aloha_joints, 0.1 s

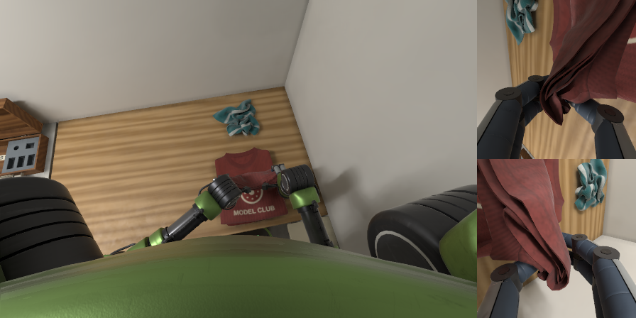R joints -16 -29 123 0 -93 5, 360 -151 214, 65 12 -75, 74 13 66, 2, tips 0 -10 146, 12 9 148, -12 10 147. L joints -51 -22 119 -1 -96 60, 323 54 214, 65 11 -76, -74 -13 -66, 0, tips 0 10 145, 12 -6 147, -12 -5 147. Torso joints 845. Base. Head 0 68. Camera 88 0 1026, 38 0 -93, 0 -100 0
[-0.882, -0.390, 2.081, -0.014, -1.681, 1.054, 0.00, 0.000, 0.010, 0.145, 0.012, -0.006, 0.147, -0.012, -0.005, 0.147, -0.274, -0.508, 2.153, 0.002, -1.625, 0.092, 0.02, 0.000, -0.010, 0.146, 0.012, 0.009, 0.148, -0.012, 0.010, 0.147, 0.845, 0.000, 0.000, 0.000, -0.001, 1.185]

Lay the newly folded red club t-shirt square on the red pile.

[-0.829, -0.369, 2.054, 0.023, -1.696, 1.005, 0.00, 0.000, -0.020, 0.127, 0.012, 0.018, 0.134, -0.012, 0.021, 0.133, -0.272, -0.465, 2.115, 0.000, -1.672, 0.090, 0.00, 0.000, 0.023, 0.126, 0.012, -0.017, 0.134, -0.012, -0.016, 0.134, 0.845, 0.000, 0.000, 0.000, -0.003, 1.186]
